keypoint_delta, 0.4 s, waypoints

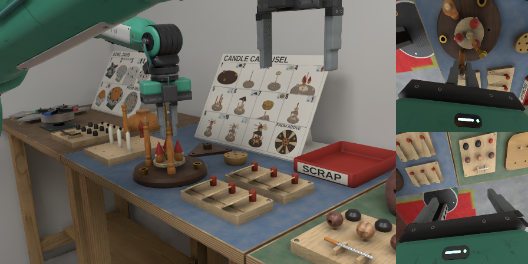R 144 59 638, 0 100 0, 62 0 -78, 110. L -83 235 954, -1 100 0, 95 0 31, 15. Base. Camera 362, -1 24 97, 100 6 0

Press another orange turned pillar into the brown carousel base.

R500500500 L500506500486500496514500505 B500500500
